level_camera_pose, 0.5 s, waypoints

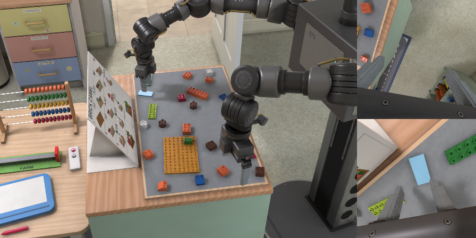R -163 1163 1572, 0 100 0, 30 0 95, 48. L 140 939 879, 0 100 0, 34 0 -94, 110. Base. Camera 2035, -1 65 76, 100 2 0
R459791643500600500530500595048 L535735470500600500534500406110 B500500500

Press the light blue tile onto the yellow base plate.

R457793647500600500523500597048
